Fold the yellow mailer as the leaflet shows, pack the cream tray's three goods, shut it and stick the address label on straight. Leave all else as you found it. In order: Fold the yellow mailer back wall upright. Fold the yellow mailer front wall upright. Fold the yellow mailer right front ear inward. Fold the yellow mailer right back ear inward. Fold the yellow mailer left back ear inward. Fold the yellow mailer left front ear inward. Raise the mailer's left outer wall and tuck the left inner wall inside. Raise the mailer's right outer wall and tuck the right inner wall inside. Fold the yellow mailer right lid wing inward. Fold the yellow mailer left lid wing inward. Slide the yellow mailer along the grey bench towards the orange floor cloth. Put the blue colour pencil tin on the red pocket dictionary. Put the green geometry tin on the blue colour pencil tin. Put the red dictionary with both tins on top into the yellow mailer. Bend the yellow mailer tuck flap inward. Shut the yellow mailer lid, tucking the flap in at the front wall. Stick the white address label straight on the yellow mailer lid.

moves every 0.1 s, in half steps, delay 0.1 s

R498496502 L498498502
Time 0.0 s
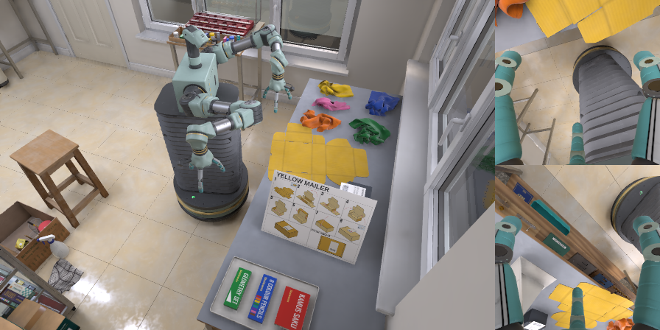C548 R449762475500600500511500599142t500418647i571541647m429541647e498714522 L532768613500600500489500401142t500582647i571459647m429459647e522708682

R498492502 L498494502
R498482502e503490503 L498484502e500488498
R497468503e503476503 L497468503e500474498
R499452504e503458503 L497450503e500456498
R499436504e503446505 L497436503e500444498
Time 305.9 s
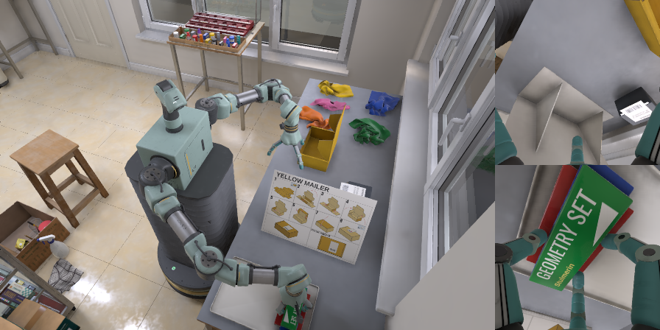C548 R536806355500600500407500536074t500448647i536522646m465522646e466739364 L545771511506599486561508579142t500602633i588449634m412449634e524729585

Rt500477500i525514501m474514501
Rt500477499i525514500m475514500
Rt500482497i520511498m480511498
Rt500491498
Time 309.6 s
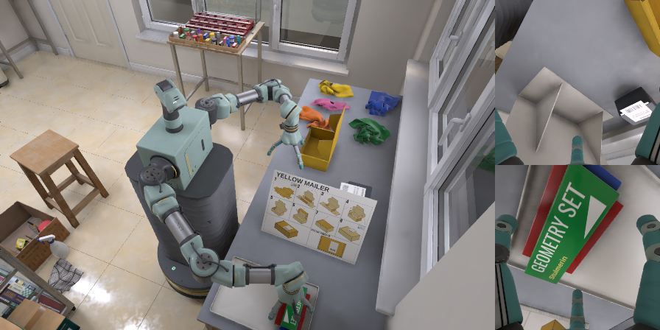C548 R533805356500600500407500536142t500415645i573542645m426542645e463738362 L545771511506599486561508579142t500602633i588449634m412449634e524729585

R498552502
R498534502
R498518502
hold
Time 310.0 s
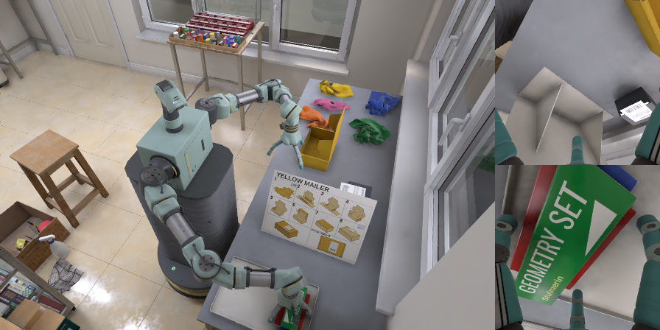C548 R533813356500600500407500536142t500415645i573542645m426543645e463743363 L545771511506599486561508579142t500602633i588449634m412449634e524729585

hold
hold
Rt500507502i495497501m506496501
Rt500515502i488493501m513492501
Ri490494501m511494501
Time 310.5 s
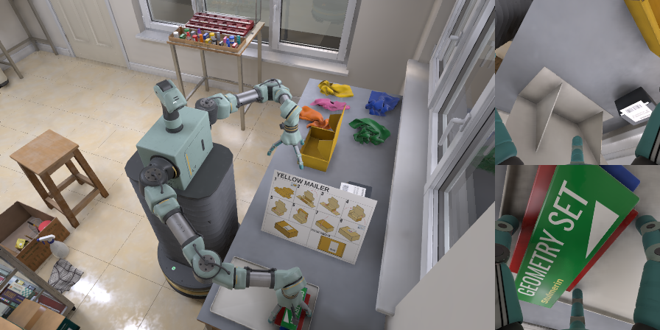C548 R533813356500600500407500536142t500418646i571541646m430540646e463743363 L545771511506599486561508579142t500602633i588449634m412449634e524729585

Rt500505501i489494500m510494500
Rt500501502i496497502m504497502
Rt500510504i488492504m512491504
Rt500520504i481487504m520486504
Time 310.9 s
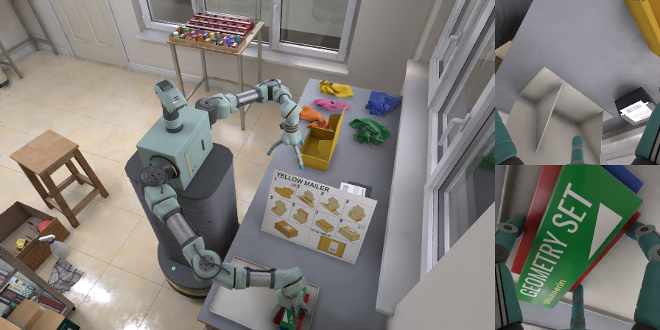C548 R533813356500600500407500536130t500423647i561537647m439536647e463743363 L545771511506599486561508579142t500602633i588449634m412449634e524729585

Ri481486503m520486503
Rt500524502i483484501m518484501
Rt500524502i488483500m512483500
Rt500522502m510482500
Ri490482500m509481500
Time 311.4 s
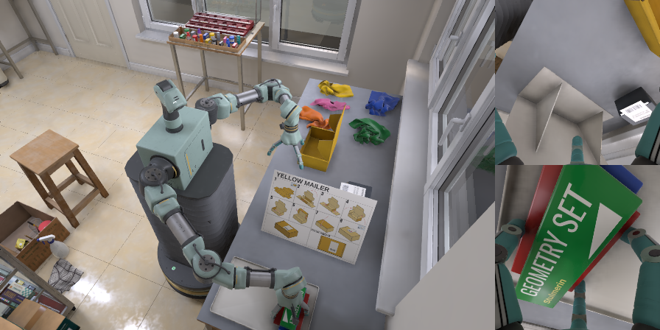C548 R533813356500600500407500536118t500424647i553535649m448535649e463743363 L545771511506599486561508579142t500602633i588449634m412449634e524729585

Ri491481500m509480500
hold
Ri493481500m507481500
R498494500
R498478500i494482500m506481500
R498460500i495482500m505481500
R498438500
R497422503t500525504i497482500m504481500e502454490
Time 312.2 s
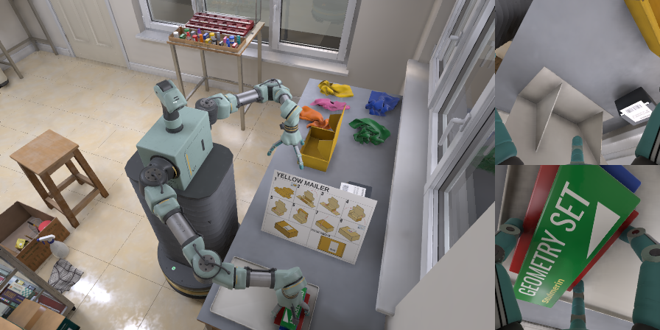C548 R533812356500600500407499536119t500422646i553533649m447533649e463742363 L545771511505599486561508579142t500602633i588449634m412449634e524729585

R502406511e506448493
R504398519e511442496
R512390531
R515386542
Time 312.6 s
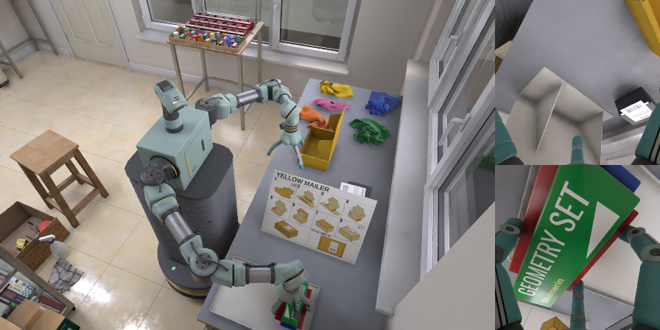C548 R533799357500600500407500536119t500422646i553533649m447532649e462735361 L545771511506599486561508579142t500602633i588449634m412449634e524729586

R518384549
R517382551
R517384551500502500500
R517384551
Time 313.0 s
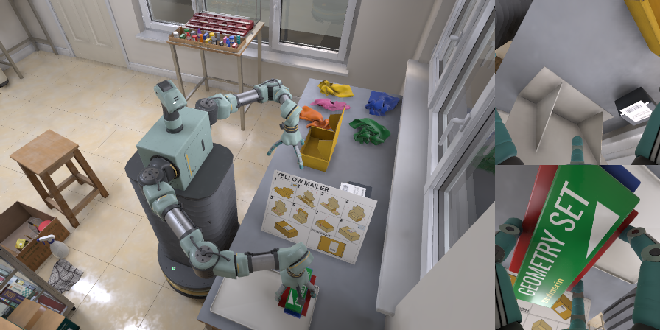C548 R536783363500600500407500536119t500422646i553533649m447532649e465725362 L545771511506599486561508579142t500602633i588449634m412449634e524729585

R517384551t500527504i497482500
R516384549
R518384549
R516384549
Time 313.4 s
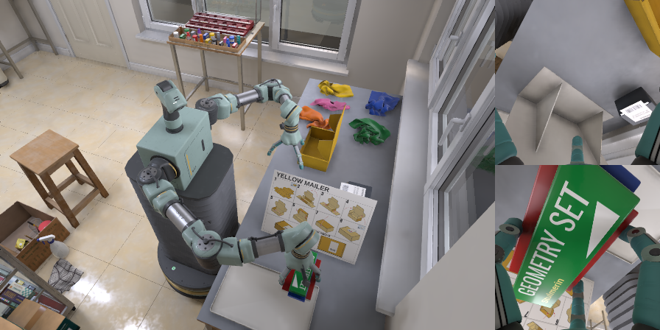C548 R539765371500600500407500536119t500422646i553532649m447532649e469715366 L545771511506599486561508579142t500602633i588449634m412449634e524729585

R517382551
R517382551498502500500
R517384551
R516388549
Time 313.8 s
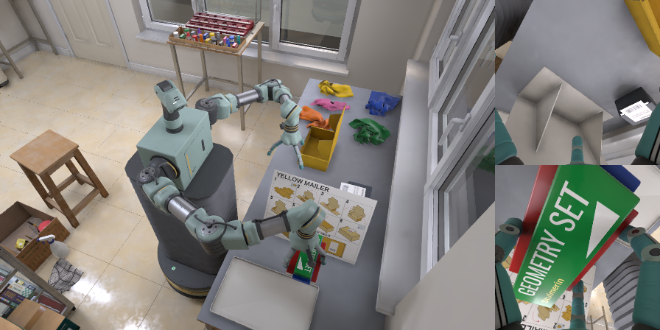C548 R542748379500600500407500537119t500422646i553532649m447532649e473704372 L545771511506599486561508579142t500602633i588449634m412449634e524729585

R512406539
R508428530
R502456517
hold
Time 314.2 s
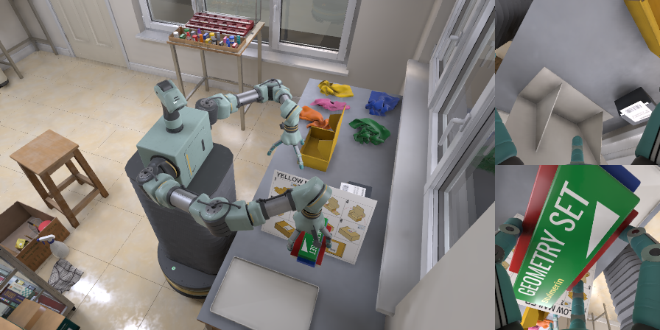C548 R545733385500600500407500537119t500422646i553532649m447532649e477694380 L545771511506599486561508579142t500602633i588449634m412449634e524729585

R497488503t500528504m504482499
hold
hold
hold
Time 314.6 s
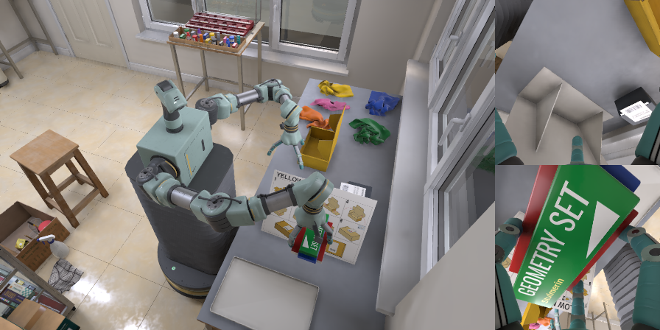C548 R545731386500600500407500537119t500422646i553532649m447532649e477692382 L545771511506599486561508579142t500602633i588449634m412449634e524729585

hold
hold
R494496499
hold
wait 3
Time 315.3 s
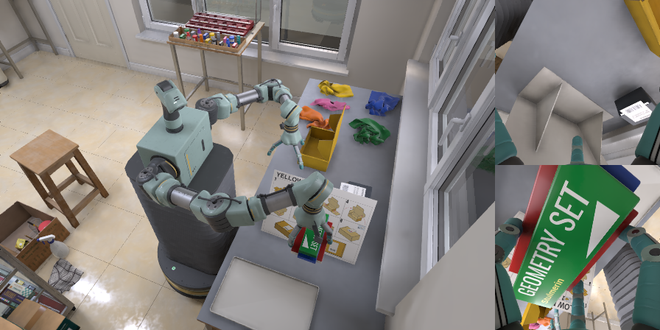C548 R545731386500600500407500537119t500422646i553532649m447532649e477692382 L545771511506599486561508579142t500602633i588449634m412449634e524729586

B500502500
B500507500
B500514500
B500523500
B500531501
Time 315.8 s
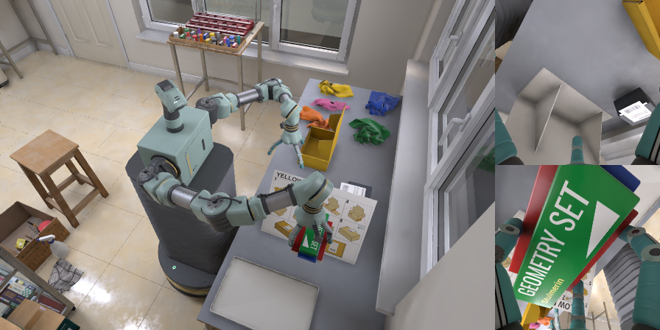C548 R545731388500600500407500537119t500422646i553532649m447532649e478692384 L545771513506599487561507579142t500602633i588449634m412449634e525729588

B500538501
B500544501
B500550500
B500556500
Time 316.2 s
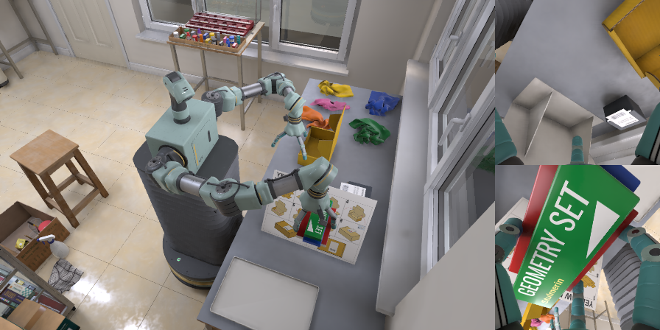C548 R551731403500600500407500537119t500422646i553532649m447532649e484692398 L551771528506599486561507579142t500602633i588449634m412449634e530730602

B499561501
B499564501
B500567501
B500569501
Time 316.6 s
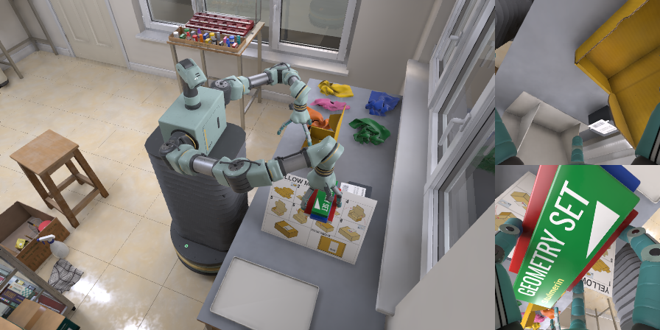C548 R560731426500600500407500537119t500422646i553532649m447532649e492692421 L559771551506599486561507579142t500602633i588449634m412449634e538729625

B500571501
B500571501
B500570501
B499568501
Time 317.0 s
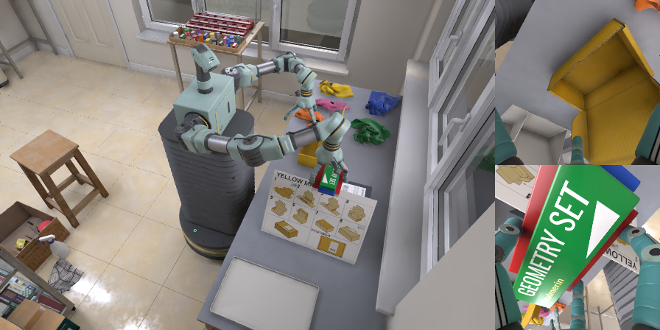C548 R570731453500600500407500537119t500422646i553532649m447532649e503692449 L569771578506599486560508579142t500602633i588449634m412449634e548729652

B499566501
B500563501
B500558501
B500553501
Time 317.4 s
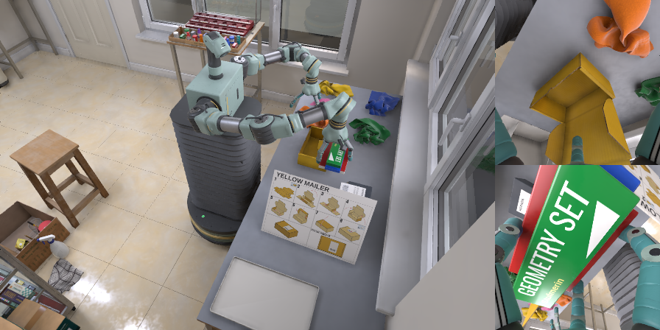C548 R580731480500600499407500536119t500422646i553532649m447532649e512692474 L579771605506599486560508579142t500602633i588449634m412449634e557729679

B500548501
B500541500
B500534500
B500527500
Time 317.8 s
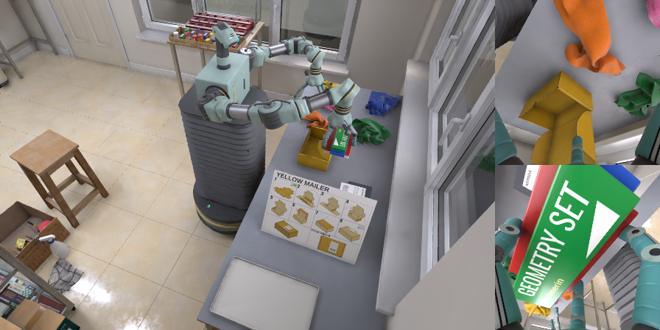C548 R587731499499600499407500536119t500422646i553532649m447532649e519692493 L586771624506599486560508580142t500602633i588449634m412449634e564729698

B500519500
B500511500
hold
hold
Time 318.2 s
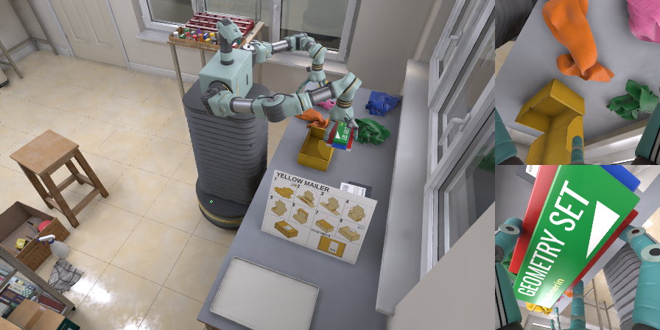C548 R590731507500600499407500536119t500422646i553532649m447532649e522692501 L589771632506599486560508580142t500602633i588449634m412449634e567729705

hold
R496494501500500498500
hold
hold
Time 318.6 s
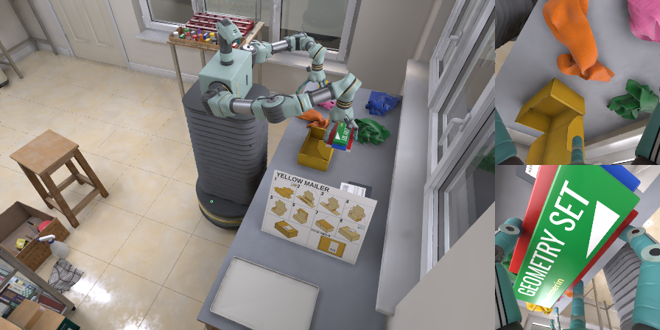C548 R590731506500600500407500536119t500422646i553532649m447532649e522692502 L589771631506599486560507580142t500602633i588449634m412449634e567729706

hold
hold
hold
R479498510
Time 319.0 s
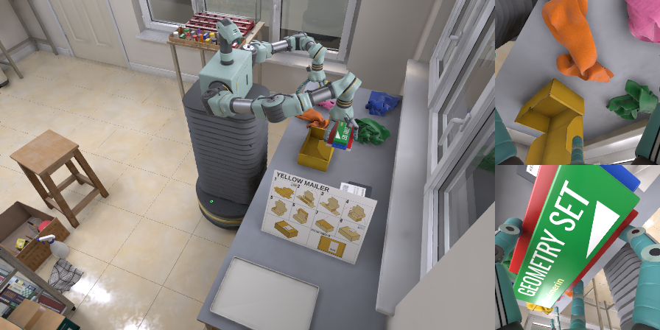C548 R590731507500600500407500536119t500422646i553532649m447532649e522692501 L589771632506599486560508580142t500602633i588449634m412449634e567730706

R460500524
R429504542500502500500
R402508556
R383510566500504500500
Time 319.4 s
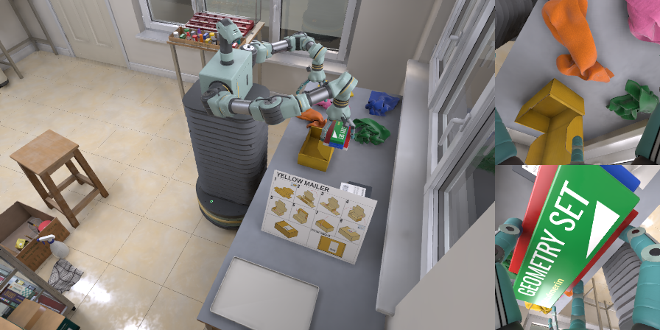C548 R586731510500600500407500536119t500422646i553532649m447532649e519692497 L589771632506599486560508580142t500602633i588449634m412449634e567730706

R375514573
R380520580500504500500
R392532589502504500500
R417548600
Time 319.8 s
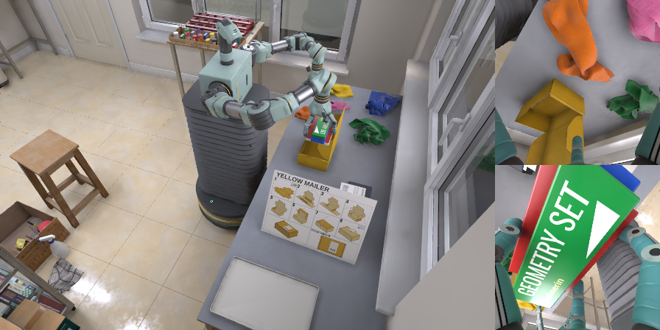C548 R568734520501600499408501538119t500422646i553533649m447532649e508690487 L589771632506599486560508580142t500602633i588449634m412449634e567729706

R443562608
R476574611
R498580610
R513584609
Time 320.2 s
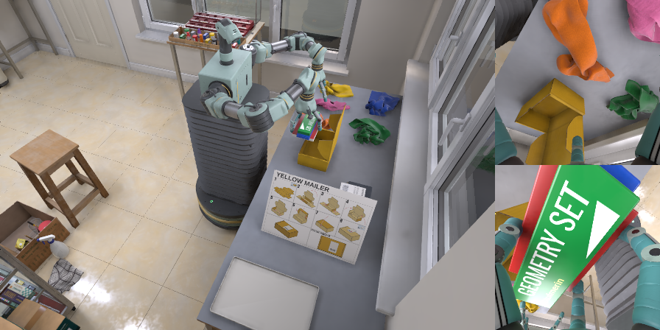C548 R558743536500600500408500539119t500422646i553533649m447532649e508692487 L589771632506599486560508580142t500602633i588449634m412449634e567730706

R517584608
R517584608
R518586604
R527590592
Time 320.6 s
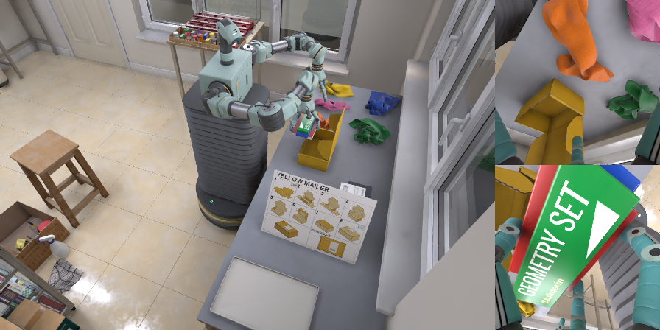C548 R560757553500600500408500539119t500422646i553532649m447532649e520698495 L589771632506599486560508580142t500602633i588449634m412449634e567730706

R537594574
R551596546
R559594519
R566590496
